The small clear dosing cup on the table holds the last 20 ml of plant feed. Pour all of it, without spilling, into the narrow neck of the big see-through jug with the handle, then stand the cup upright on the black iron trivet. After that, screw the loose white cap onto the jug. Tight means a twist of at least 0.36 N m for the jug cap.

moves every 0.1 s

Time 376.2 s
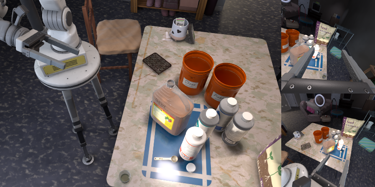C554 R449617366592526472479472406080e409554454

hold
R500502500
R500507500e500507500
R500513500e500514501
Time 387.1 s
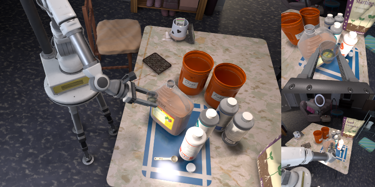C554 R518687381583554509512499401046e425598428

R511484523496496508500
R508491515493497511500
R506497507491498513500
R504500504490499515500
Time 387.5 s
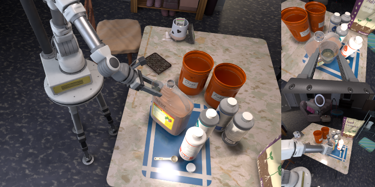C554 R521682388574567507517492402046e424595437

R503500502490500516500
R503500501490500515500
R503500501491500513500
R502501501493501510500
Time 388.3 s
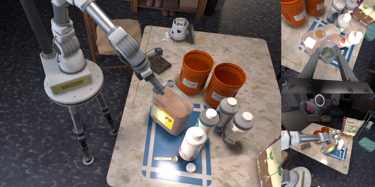C554 R523682389553584493521479404046e428595442

R500500501499500501500
R501500501497500504500
R503500503495500508500
R504500504493500511500
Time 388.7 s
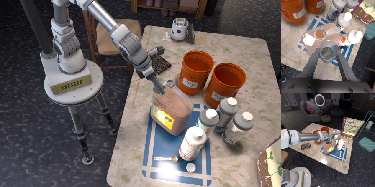C554 R524682390548587490522477405046e429595443

R505500504491500513500
R505500503491500514500
R504499502491500513500
R503499502491501512500
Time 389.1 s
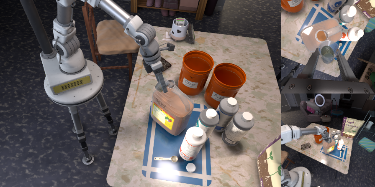C554 R526682391531592479528470409046e435596444

R503498502492501511500
R502499501493500510500
R501499500494500509500
R500499501495500508500
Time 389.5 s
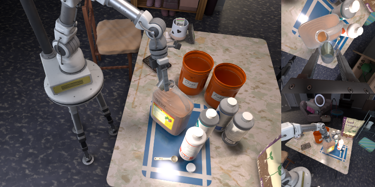C554 R526682392518593468532464412046e440598445

R500499500496500507500
R499499500496500507500
R500499499495500507500e508504498
R501499500495500507500
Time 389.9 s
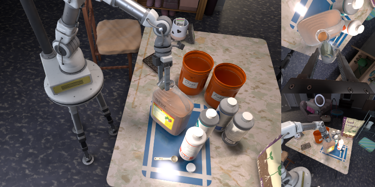C554 R526681392508592462536462415046e444599445

R500498499496500506500
R500498501496500507500
R499498500495500507500
R500498500495500507500
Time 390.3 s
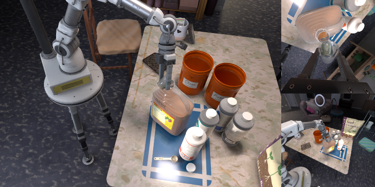C554 R526680391499590456539460417046e448601445

R500498500495500507500
R501498500495500507500
R501498501496500507500
R500498500496500507500
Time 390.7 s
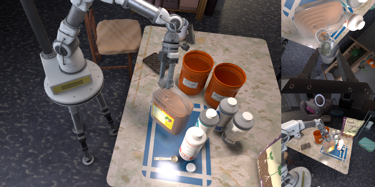C554 R527680392490586450544459420046e453603446

R500498500495500507500
R500498500495500507500
R501498501495500508500
R501497501494500509500
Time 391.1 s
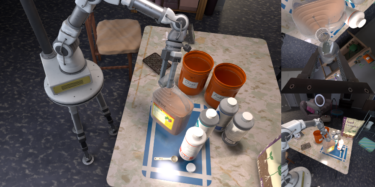C554 R527679392482581444548458423046e458606447

R502497502493500511500
R502496501492500512500
R503496501491500512500
R502496502492500512500
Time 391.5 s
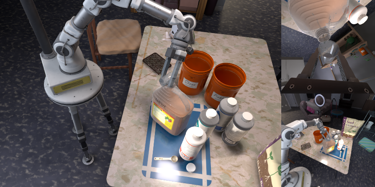C554 R527677392469570436555458428046e466611450

R502496502492500512500
R502497501493500511500
R502497501494500508500
R501498501497500505500
